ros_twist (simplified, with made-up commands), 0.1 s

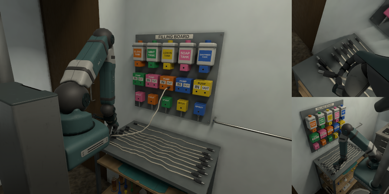R 397 159 57, -18 6 -98, 96 21 -17, 0, tips 18 34 107, 20 51 108, 7 45 63. Base. Camera -251 -489 591, 82 50 -28, 53 -85 3

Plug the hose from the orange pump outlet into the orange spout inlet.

twist: {linear: {x: 0.004, y: -0.006, z: 0.054}, angular: {x: 0.12, y: 0.06, z: -0.31}}
gripper: {position: 0.000}
thumb: {thumb_x: 0.000, thumb_y: 0.000, thumb_z: 0.000}
index: {index_x: 0.000, index_y: 0.000, index_z: 0.000}
middle: {middle_x: 0.000, middle_y: 0.000, middle_z: 0.000}
cmd_vel: {linear: {x: 0.000, y: 0.000}, angular: {z: 0.00}}
